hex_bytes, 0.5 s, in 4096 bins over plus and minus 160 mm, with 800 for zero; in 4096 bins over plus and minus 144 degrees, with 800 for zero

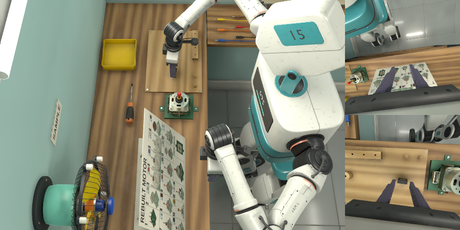R -2 1535 1027, 0 100 0, -13 0 -99, 50. L 121 1294 473, 0 100 0, -2 0 -100, 51. Base. Camera 1578, 0 89 46, 100 1 0

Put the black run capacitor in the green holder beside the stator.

8058008928008008009BD8008008008008008009A5800800800
